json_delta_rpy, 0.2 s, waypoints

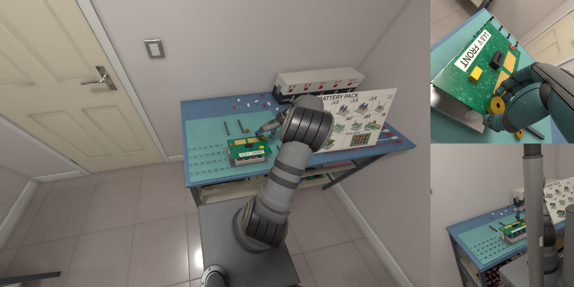R 414 -174 104, 0 0 -100, 17 99 0, 31, tips 13 17 105, 18 61 105, 3 61 105. Base. Camera 13 145 652, 60 -11 -80, -18 -98 0

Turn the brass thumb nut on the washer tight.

{"arm": {"position": {"x": -0.2, "y": -0.7, "z": -0.2}, "rotation": {"roll": 0.0, "pitch": 0.0, "yaw": 33.5}, "grip": 0.33, "thumb": {"thumb_x": 0.0, "thumb_y": 5.0, "thumb_z": 0.0}, "index": {"index_x": 0.0, "index_y": -2.0, "index_z": 0.0}, "middle": {"middle_x": 0.0, "middle_y": -3.0, "middle_z": 0.0}}, "base": {"forward": -0.2, "left": 0.1, "turn_left": 0.0}}
